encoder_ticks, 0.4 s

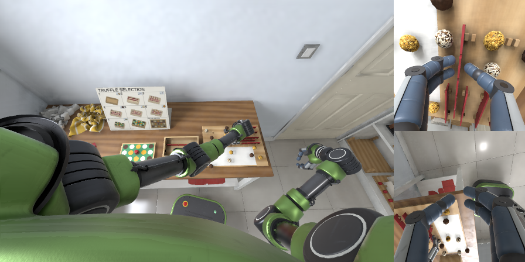R joints 38 3 110 29 -85 136, 454 -451 966, 0 0 -100, -98 -18 0, 13, tips 0 -16 145, 12 15 147, -12 15 147. L joints -39 34 44 -31 -60 -115, 571 -124 833, -10 -3 -99, 96 26 -11, 14, tips 0 16 146, 12 -15 146, -12 -15 146. Torso joints 720. Base. Camera 98 13 1709, 48 12 -87, 23 -97 0
2486,2082,3305,2376,1080,3597,13,0,-16,145,12,15,147,-12,15,147,1608,2436,2544,1692,1365,745,14,0,16,146,12,-15,146,-12,-15,146,720,0,0,2048

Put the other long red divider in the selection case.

2486,2082,3305,2376,1080,3597,14,0,-16,146,12,15,147,-12,15,147,1608,2436,2545,1692,1365,745,0,0,9,146,12,-7,146,-12,-7,147,720,0,0,2048
